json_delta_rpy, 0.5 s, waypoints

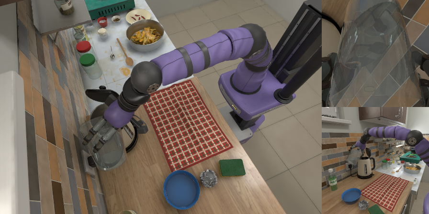R 788 138 281, 65 2 -76, 61 57 55, 101, tips 18 -59 148, 18 58 147, -18 62 149, -18 -63 148. Camera 686 411 825, -15 -47 -87, -92 38 -4

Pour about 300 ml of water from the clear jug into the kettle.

{"arm": {"position": {"x": 11.4, "y": -11.7, "z": 3.8}, "rotation": {"roll": 9.4, "pitch": -0.5, "yaw": -6.1}, "grip": 0.68, "thumb": {"thumb_x": 0.2, "thumb_y": 36.9, "thumb_z": -1.9}, "index": {"index_x": 0.0, "index_y": -59.0, "index_z": -10.0}, "middle": {"middle_x": 0.0, "middle_y": -48.0, "middle_z": 0.0}, "ring": {"ring_x": 0.0, "ring_y": 49.0, "ring_z": 1.0}}}
